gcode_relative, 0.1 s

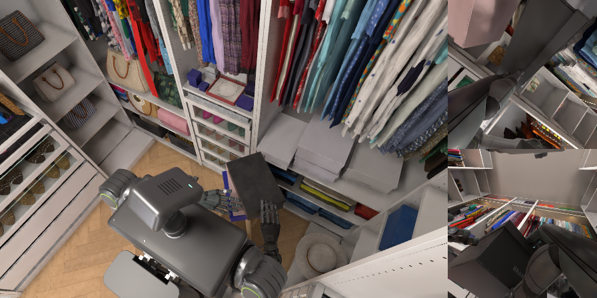R 402 -137 832, 84 53 -7, 2 9 100, 108, tips 17 -11 146, 24 120 150, 5 109 151, -15 110 145, -33 113 127. L 326 70 891, -7 -49 87, -34 83 44, 35, tips 66 -123 88, 32 -170 116, 5 -182 121, -21 -172 116, -47 -143 106. Camera -23 -242 2107, 42 31 -86, 52 -85 -5

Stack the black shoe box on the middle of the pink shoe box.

T1 G91 G1 X0.3 Y-0.7 Z-0.6 A0.2 B-0.3 C0.0 S93.1
T2 G91 G1 X0.0 Y0.0 Z0.0 A0.0 B0.0 C0.0 S35.4
